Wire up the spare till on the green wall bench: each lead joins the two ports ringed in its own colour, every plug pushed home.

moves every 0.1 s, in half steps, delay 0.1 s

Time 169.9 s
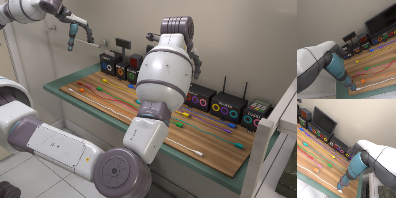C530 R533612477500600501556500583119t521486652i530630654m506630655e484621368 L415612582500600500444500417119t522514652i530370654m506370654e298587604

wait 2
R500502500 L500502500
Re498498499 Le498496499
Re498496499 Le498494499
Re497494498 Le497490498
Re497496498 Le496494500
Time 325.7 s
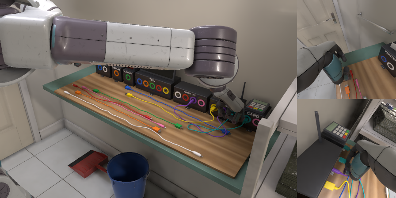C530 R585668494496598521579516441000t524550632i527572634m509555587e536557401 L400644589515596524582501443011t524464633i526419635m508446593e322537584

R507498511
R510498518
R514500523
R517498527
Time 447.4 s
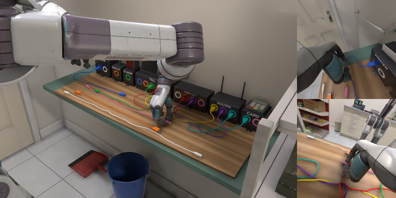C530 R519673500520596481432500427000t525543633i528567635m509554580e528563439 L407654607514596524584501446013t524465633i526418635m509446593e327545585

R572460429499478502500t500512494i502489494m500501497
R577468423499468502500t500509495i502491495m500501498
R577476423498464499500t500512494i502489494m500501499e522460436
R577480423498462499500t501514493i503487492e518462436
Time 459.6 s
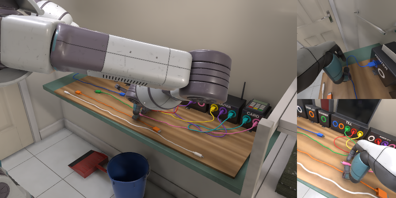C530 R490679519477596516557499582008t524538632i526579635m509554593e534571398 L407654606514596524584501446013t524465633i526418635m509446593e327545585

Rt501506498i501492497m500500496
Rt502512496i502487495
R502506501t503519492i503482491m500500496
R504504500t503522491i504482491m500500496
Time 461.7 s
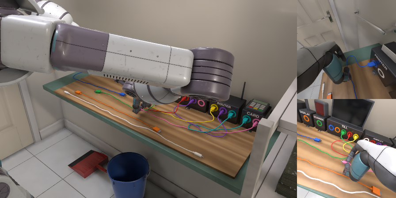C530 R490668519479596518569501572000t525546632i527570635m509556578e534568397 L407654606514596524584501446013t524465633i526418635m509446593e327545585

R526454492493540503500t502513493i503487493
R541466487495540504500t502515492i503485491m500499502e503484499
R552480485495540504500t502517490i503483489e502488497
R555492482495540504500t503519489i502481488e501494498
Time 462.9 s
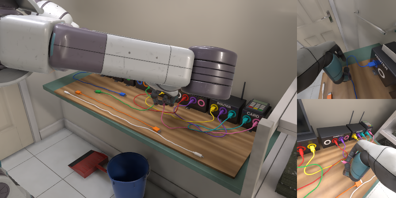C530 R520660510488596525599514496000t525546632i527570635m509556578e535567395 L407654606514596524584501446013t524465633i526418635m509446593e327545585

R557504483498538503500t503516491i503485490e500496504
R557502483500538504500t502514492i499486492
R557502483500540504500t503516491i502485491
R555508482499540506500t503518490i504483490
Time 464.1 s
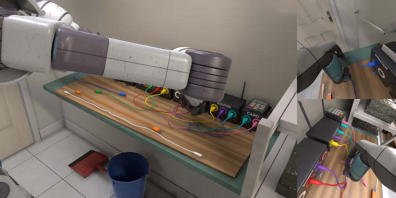C530 R547666507497595530572523434000t525546632i527570635m509556578e534571401 L407654607514596524584501446013t524465633i526418635m509446593e327545585

Rt502510495i502490495m500501498
Rt501508496i501492496m500501499
hold
Ri501492495m500499501
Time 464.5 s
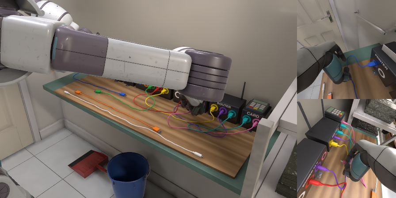C530 R547666507497595530572523434000t525546633i527570635m509557577e534571401 L407654606514596524584501446013t524465633i526418635m509446593e327545585

hold
R506500509500498500500
R517502522501494498500
R526504534501492498500
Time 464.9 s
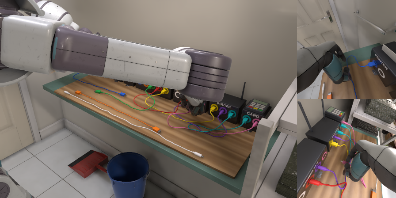C530 R548666508497595530572523435000t525546633i527570635m509556578e533571403 L407654606514596524584501446013t524465633i526418635m509446593e327545585

R530504539501490498500
R529502537503490499500
R525502532503492499500t502511495i502490494m500500501
R518502525t502513493i503488493
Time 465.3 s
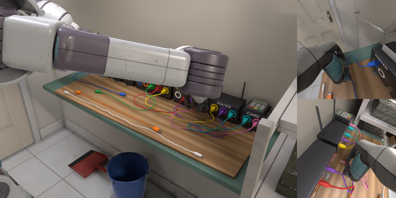C530 R553667516496595531577523440000t525546633i527570635m509556578e533572407 L407654606514596524584501446013t524465633i526418635m509446593e327545585

R513502517501498498500t502515492i503486492
R508502510t502511495i502490494m500501499
Rt501508496i500492495
hold
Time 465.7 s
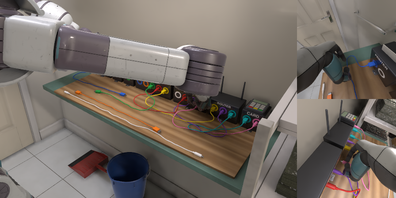C530 R556667519496595531578523441000t525546633i528570635m509556578e533572410 L407654606514596524584501446013t524465633i526418635m509446593e327545585

Rm500500501
hold
R502500501500502500500
R502500504496506502500
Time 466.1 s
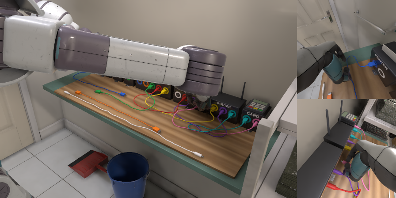C530 R556667519496595532577523441000t525546633i527571635m509556578e533572410 L407654606514596524584501446013t524465633i526418635m509446593e327545585

R503500507495508504500
R505500508496506502500e499494521
R507500504
R504500505
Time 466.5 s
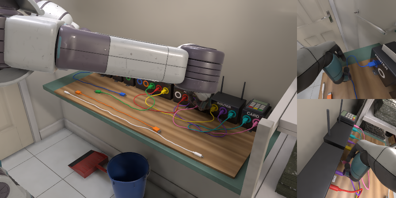C530 R557667520496595529575523437000t525546633i527571635m509556579e532571413 L407654606514596524584501446013t524465633i526418635m509446593e327545585

R504500505
R505500508
R506500509
Rt502510495i502490495
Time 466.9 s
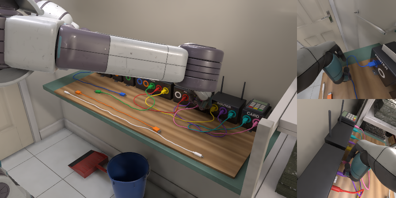C530 R558667521496596529574523437000t524546632i527571635m509556579e532572414 L407654606514596524584501446013t524465633i526418635m509446593e327545585

Rt503512494i503488493
Rt503514493i503486492
Rt504516492i503484491
Rt503517490i502483489
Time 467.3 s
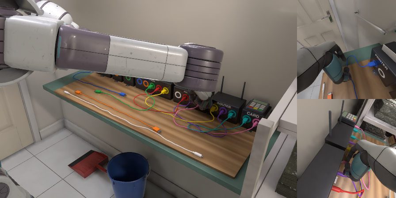C530 R558667521496595529574523437000t524546632i528571635m509556579e532572414 L407654606514596524584501446013t524465633i526418635m509446593e327545585

R505500508t505522487i504478486
R511502513t505523486i505478485
R514502520t505524486i505476485
R515500521
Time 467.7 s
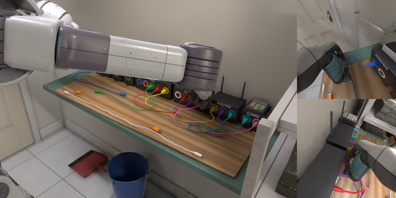C530 R558667522496595529575523437000t523547632i527571635m509556579e532572416 L407654606514596524584501446013t524465633i526418635m509446593e327545585

hold
R509500512
R506500509
R502500504
R500500500
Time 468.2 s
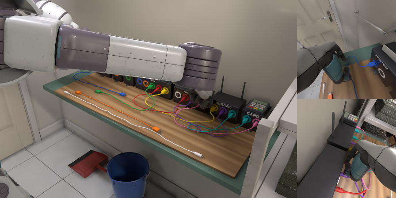C530 R559667523496595530575523437000t523547632i527571636m509556579e532572416 L407654606514596524584501446013t524465633i526418635m509446593e327545585

hold
hold
hold
R499502502t503517490i504483489 L483500513t500501500i500499500
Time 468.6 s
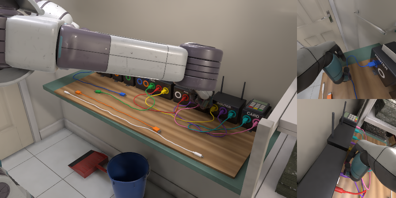C530 R559667522496595530575523437000t523547633i527571636m509556579e532572416 L407654606514596524584501446013t524465633i526418635m509446593e327545585

R498502499t501505498i501494498 L467500527
R498500496t500499500i500500501 L455502536
Ri500501500 L456502534t500501500
R497502498t500499500 L461500530
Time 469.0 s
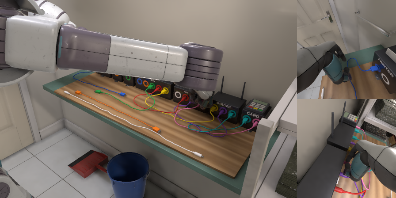C530 R559667522496595530575523437000t524546633i527571636m509556579e532572415 L400654611514596524584501446014t524466633i526417635m509446593e319545584

R498504496i500501499 L469498523
R498502496t499496500i499503500 L482498515
R496498495500502500500t500492500i499508499m500499505
R491480488500506500500t500487500i498512499m500500507
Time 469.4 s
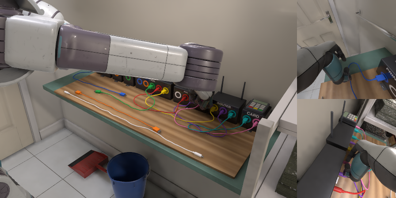C530 R558667521496595529575523437002t523543633i527574636m509556579e532572415 L395654615514596524584501446015t524467633i526417635m509446593e315545583

R483464478501512498500t501491500i499509499m500500507
R476458471500522496500i500504500m500500507
R466468468499532495500m500499506 L498500499
R459478471496538495500m500499505
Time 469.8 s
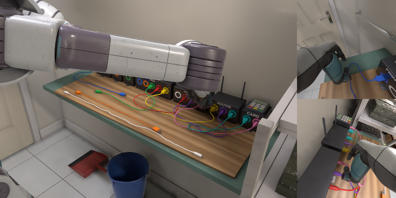C530 R554661517501595530567522429016t524533633i526584635m509556588e533570411 L395654615514596524584501446015t524467633i526417635m509446593e315545583

R455486475496540495500t500501500i500499500m500499504
R449492480496540495500
R447496484496540495500
R444500484493540496500
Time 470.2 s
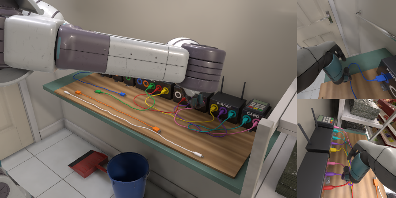C530 R546658511513596527546518413015t524534633i526583635m509554593e532572414 L395654616514596524584501446015t524467633i526417635m509446593e315545583

R446502486493540496500e491514534
R446502488495540497500e494496541
R445502490495540497500e496478545
R445500490495540497500e496468549
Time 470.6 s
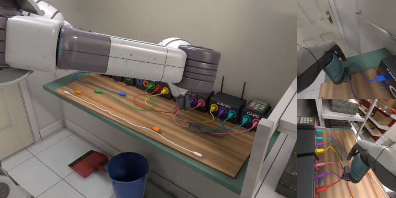C530 R535658508522596519521514403014t524534633i526583635m509554593e531572421 L395654615514596524584501446015t524467633i526417635m509446593e315545583

R446500488492540498500e496464549
R446500488492540498500e496462549
R446502488494540499500e495464546
R448502489494540499500e493462545
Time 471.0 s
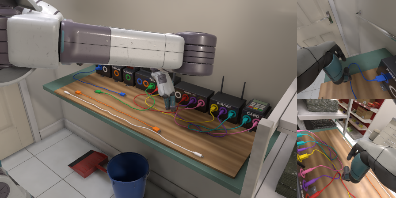C530 R524658505528596508494510401014t524534633i526583635m509554593e530564430 L395654615514596524584501446015t524467633i526417635m509446593e315545583

R449500488493542500500e491464541 L500498500
R447500487493542500500e493482531
R446500488493540500500e494504517
R448504489492540502500e494518510
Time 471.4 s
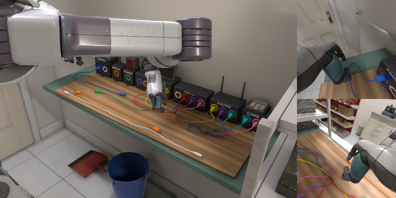C530 R513658502530595496466507406014t524534633i526583635m509554593e529561436 L395654616514596524584501446015t524467633i526417635m509446593e315545583

R451504489493540503500
R451510489495540501500
R453518488495540501500
R465528493495538501500
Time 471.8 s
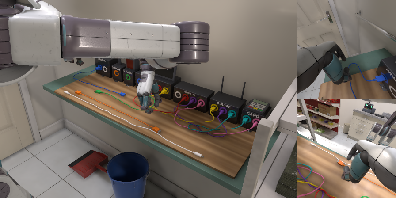C530 R503659499527595484442503419014t524534633i526583635m509554593e528565436 L395654615514596524584501446015t524467633i526417635m509446593e315545583

R480534497495534501500
R493526500496522502500
R497512501
hold
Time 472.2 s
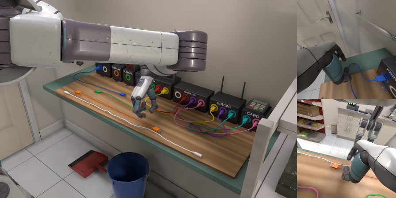C530 R499665498522594475427499432014t524534633i526583635m509554593e527569436 L395654615514596524584501446015t524467633i526417635m509446593e315545583

hold
hold
hold
hold
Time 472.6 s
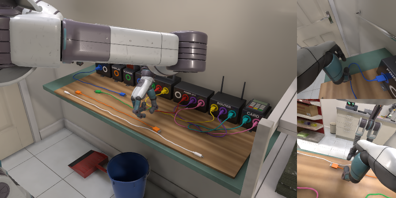C530 R499665498522594476427500432014t524534633i526583635m509554593e527569436 L395654615514596524584501446015t524467633i526417635m509446593e315545583

hold
L498500499
hold
hold
hold
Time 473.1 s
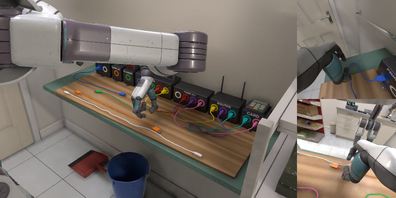C530 R499665498522594476427500432014t524534633i526583635m509554593e527569436 L395654615514596524584501446015t524467633i526417635m509446593e315545583

R514518485500504500500
R527536472500506500500
R535548463500508500500
R533544469500506500500
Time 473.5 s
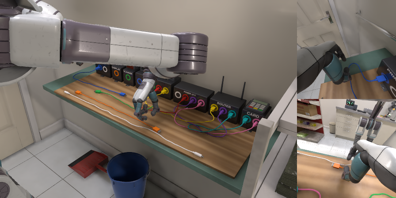C530 R502669495521594475425499434014t524534633i526583635m509554593e528572432 L395654615514596524584501446015t524467633i526417635m509446593e315545583

R522540479
R511534490
R510520504
R512506512
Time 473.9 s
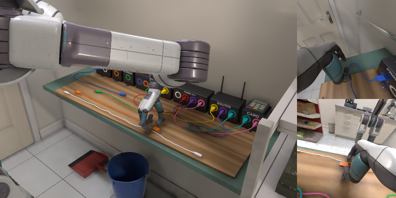C530 R506677491520594474423499436014t524534633i526583635m509554593e528575431 L395654615514596524584501446015t524467633i526417635m509446593e315545583

R514500516
R513502513
R509508508
R505516503
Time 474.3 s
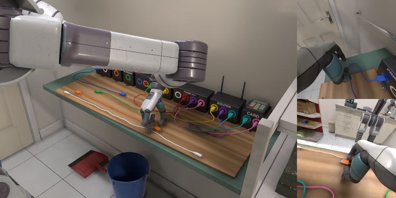C530 R509678493521594474423499436014t524534633i526583635m509554593e527575433 L395654615514596524584501446015t524467633i526417635m509446593e315545583

hold
hold
Rt499499501
Ri499500501
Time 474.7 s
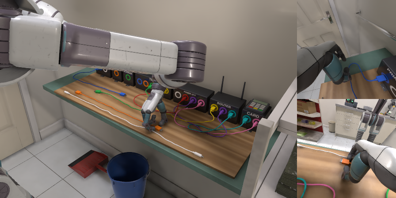C530 R509679494521594475423500436014t525534632i526583635m509554593e527576433 L395654615514596524584501446015t524467633i526417635m509446593e315545583

R498506499t499500501i499499501
Rt499504501i500496501
R497508498500498500500i501495501
R497508498i501495500 L502500501
R498508499500498500500i501495500
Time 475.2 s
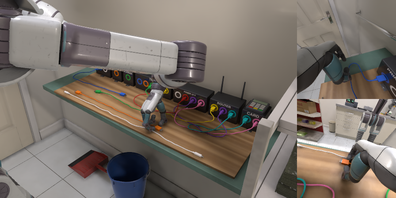C530 R509679494521594475424500435011t525536633i526580636m509554593e527576433 L394654615514596524584501446015t524467633i526417635m509446593e315545583

Ri500494500
hold
Rt499503500i500495500
Rt499500500i500499500
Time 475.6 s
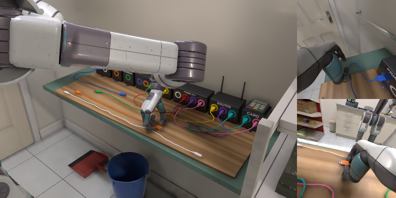C530 R509679494521595475424500435007t525537633i526576636m509554593e527576433 L395654615514596524584501446015t524467633i526417635m509446593e315545583

Rt500506497i502492496m500500498
Rt501515494i503485492m500499496
Rt502521490i504479488
Rm500500496
Rt501520491m500500496
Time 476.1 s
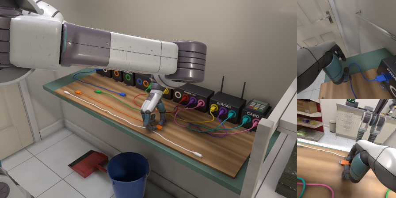C530 R509679494521595475424500434005t526539632i528574635m509554589e527576433 L395654615514596524584501446015t524467633i526417635m509446593e315545583

Rt501521491m500500496
R500502496i503480489m500500496
R500484496i503479488m500500496
R501462498500498500500e510474495
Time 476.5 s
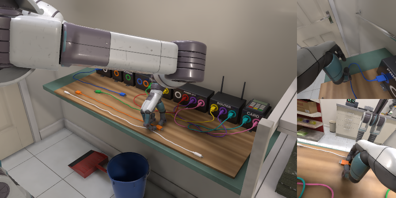C530 R509678493521594475424500434005t525539633i527574636m509554584e527575433 L395654615514596524584501446015t524467633i526417635m509446593e315545583

R502440501500484500500i504480489m500500496e511458497
R498430503500470500500t501516493i504483491m500500496
R493432512499462502500t500512495i502487493
R486440522497460501500t501513494i501486492m500501498
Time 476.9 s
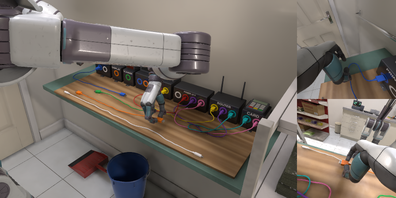C530 R509665495525595480437500422004t525539633i531574636m509554579e529567433 L395654615514596524584501446015t524467633i526417635m509446593e315545583

R481458540498460499500t501515493i499484491m500502499e488452558
R476476555498460499500t502518492i503482490e479454576
R472490565498460499500t502515493i503484491e470472580
R469502563497460501500e467494574
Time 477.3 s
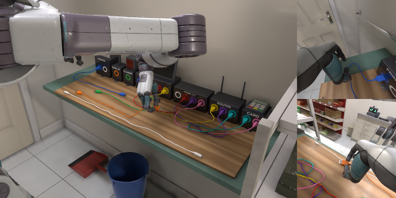C530 R504659505530594487462500408005t525539633i528574636m509556578e525559446 L395654615514596524584501446015t524467633i526417635m509446593e315545583

R469502563500460500500t501511496i501488494m500500499
R469504563500460500500t501510496i500489494
R470504564500460500500t501512495i500487493m500500501
R470502564500460500500t501511496i501488494m500500501
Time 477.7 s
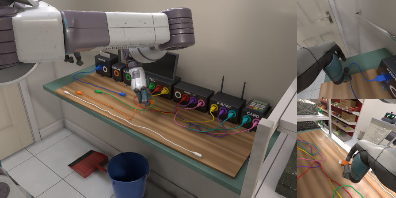C530 R498659518532595496489499401005t525539633i528574636m509556577e518559459 L395654615514596524584501446015t524467633i526417635m509446593e315545583

R470502564501460498500t502513494i502486492
R469504563503460499500t502516493i503484491
R470504564502460501500t502518492i503482490
R470502564500460500500t503520490i503481488
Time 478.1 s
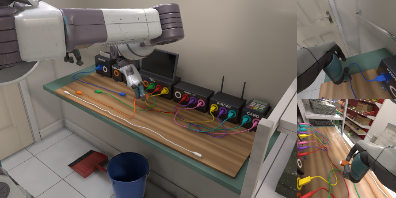C530 R492660532532595505517499402005t525539633i528574636m509556578e511558470 L395654615514596524584501446015t524467633i526417635m509446593e315545583

R470502564500460500500t503522489i503479487
R471504562501460498500
R471504562503460499500
R473504563502460501500e471498532
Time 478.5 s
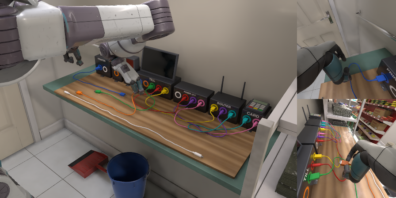C530 R486661545530595514544499410005t525539633i528574636m509556578e504556479 L395654615514596524584501446015t524467633i526417635m509446593e315545583

R478508564500460500500e472504527
R485516563500460500500
R498524557502462501500
R511530544502466501500
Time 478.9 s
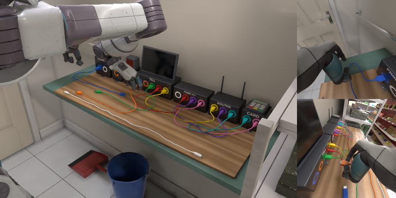C530 R483663558524595521567499426005t525539633i528574636m509556578e498557484 L395654615514596524584501446015t524467633i526417635m509446593e315545583

R511522523503480499500
R505508508503492499500
Rt503520490i503480488
Rt502516493i502484491m500500499
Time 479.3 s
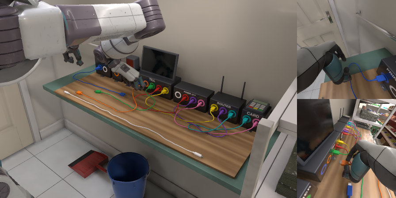C530 R484666562522594524574500433005t525539633i528574636m509556578e498557485 L395654615514596524584501446015t524467633i526417635m509446593e315545583

Rt502512495i501487493m500501498
Rt501510496i501489494m500500499
R500502500
R500504500m500500501
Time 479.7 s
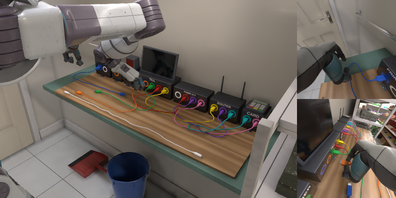C530 R484666562522594524574500432006t525539633i527574636m509556577e498557484 L395654615514596524584501446015t524467633i526417635m509446593e315545583

hold
hold
hold
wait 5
R510502511497500501500
